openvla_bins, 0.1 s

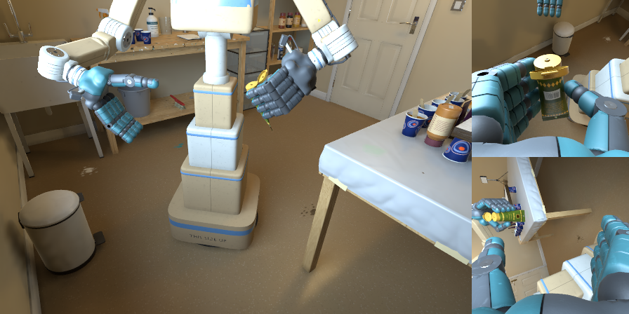R -298 -152 844, 86 45 22, -50 72 48, 156, tips 0 -96 180, 43 93 184, 14 93 184, -14 93 184, -43 93 184. L 77 -181 839, -80 51 33, -3 -58 81, 42, tips 0 38 180, 43 -30 183, 14 -30 183, -14 -30 183, -43 -30 183. Camera 524, 3 -84 -54

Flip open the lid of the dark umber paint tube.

121 130 130 128 128 128 255 128 128 128 128 128 128 128 128 128 128 128 128 128 128 128 148 131 133 130 128 116 44 128 128 128 128 128 128 128 128 128 128 128 128 128 128 128
